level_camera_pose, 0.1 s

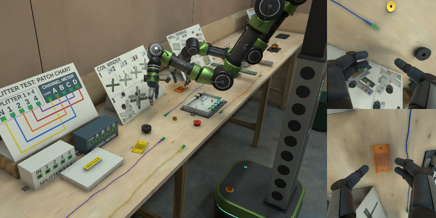R 116 734 1711, 3 100 -1, 81 -3 -59, 58, tips 0 -38 145, 12 38 146, -12 37 146. L -40 694 1376, 1 100 0, -13 0 -99, 54, tips 0 36 134, 12 -35 135, -12 -35 136. Base. Camera 785, 1 47 88, 100 -2 0
R529683678503600499581497441058t500500500i500500500m500500500 L490674594501600500487500401054t500500500i500500500m500500500 B500500500

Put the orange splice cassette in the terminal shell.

R529687678503600497581496441058t500501500
